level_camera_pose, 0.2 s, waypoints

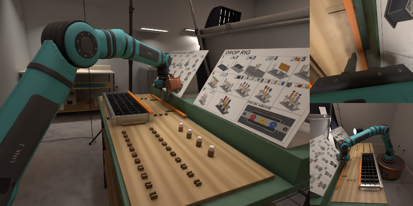R 74 244 965, 13 99 5, 92 -14 37, 29. Camera 299, 1 27 96, 100 -5 0
R518561491513599505592486537029

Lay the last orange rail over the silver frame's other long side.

hold
